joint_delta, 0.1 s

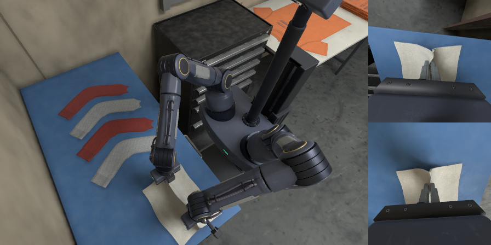R joints -21 55 15 79 -34 62 -41, 497 40 928, 0 0 -100, -100 -4 0, 4. L joints 7 34 8 98 -31 53 -68, 484 235 928, 0 0 -100, 100 4 0, 4. Torso joints 530. Base. Camera 625 330 1836, -32 -45 -83, -84 55 2

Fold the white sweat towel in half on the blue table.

R490464514465521570480496 L490457517466525579480496 B500500500
